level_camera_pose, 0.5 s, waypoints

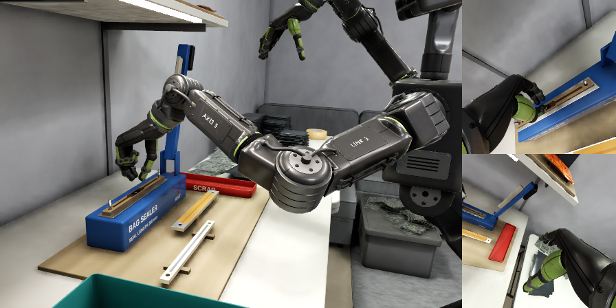R 140 -21 1043, 0 100 0, -87 0 49, 96, tips 15 -12 123, 21 106 124, 4 106 125, -13 107 122, -28 104 102. L -199 256 780, -5 100 1, 97 5 -25, 6, tips 15 -37 123, 24 -59 125, 6 -57 125, -10 -40 64, -21 -39 58. Base. Camera 385, 1 25 97, 100 -4 0
R535495511500600500413500549096t500500500i500500500m500500500r500500500l500500500 L450564445495600501597505475006t500500500i500500500m500500500r500500500l500500500 B500500500

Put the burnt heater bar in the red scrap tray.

L450564445495600502597505475000t500496500i500505500m500504500r500500503l500500502
